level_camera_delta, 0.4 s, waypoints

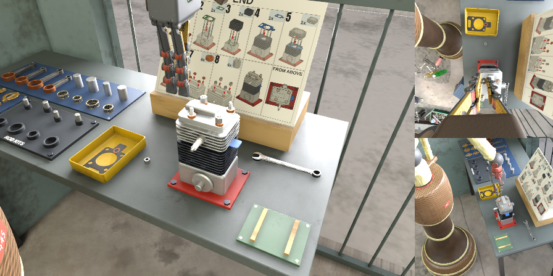R -54 281 524, -1 100 1, 40 0 92, 12. Camera 542, -1 62 78, 100 1 0

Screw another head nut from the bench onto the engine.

R517520487500481498496
